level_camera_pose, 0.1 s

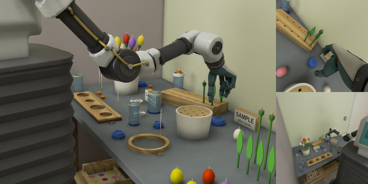R 288 413 1352, -1 100 0, 67 1 74, 71, tips 15 4 125, 24 90 125, 6 90 125, -10 40 67, -21 39 60. Base. Camera 523, 0 29 96, 100 -1 0
R572603588499600500567501574071t500500500i500500500m500500500r500500500l500500500 B500500500

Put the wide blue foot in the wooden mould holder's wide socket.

R574614590500600500560500580071m500499500
